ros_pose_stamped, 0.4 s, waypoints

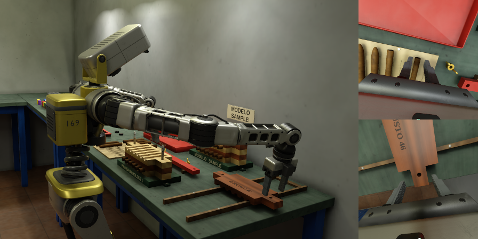R 489 -513 938, 0 20 -98, 100 0 0, 68. L 487 333 915, 19 -1 -98, 0 -100 1, 30. Base. Camera -403 -1316 1400, 52 83 -19, 85 -53 3
right_pose: {position: {x: 0.4893, y: -0.5134, z: 0.9376}, orientation: {x: -0.703, y: -0.704, z: -0.072, w: 0.072}}
right_gripper: {position: 0.0678}
left_pose: {position: {x: 0.4866, y: 0.3328, z: 0.9149}, orientation: {x: 0.995, y: -0.002, z: 0.097, w: 0.004}}
left_gripper: {position: 0.0298}
base: {forward: 0.0000, left: 0.0000, turn_left: 0.000}

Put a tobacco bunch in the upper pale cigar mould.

right_pose: {position: {x: 0.4895, y: -0.5131, z: 0.9376}, orientation: {x: -0.702, y: -0.704, z: -0.078, w: 0.074}}
left_pose: {position: {x: 0.4810, y: 0.3336, z: 0.8852}, orientation: {x: 0.995, y: -0.002, z: 0.097, w: 0.004}}
base: {forward: -0.0003, left: 0.0000, turn_left: 0.000}
